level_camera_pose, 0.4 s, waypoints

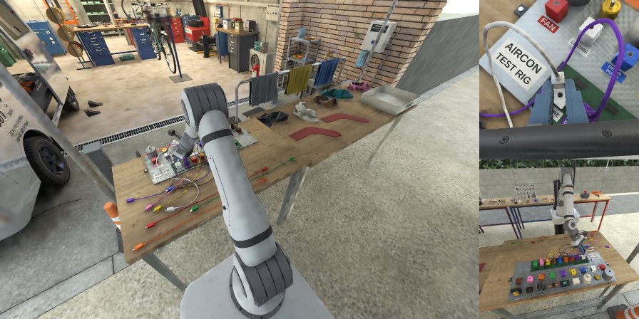R -333 631 658, -59 79 15, 23 -1 97, 12. Base. Camera 708, 0 70 72, 100 0 0
R417658415441579515523499597012 B500500500

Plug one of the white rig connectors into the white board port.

R419659414441579515523499597000
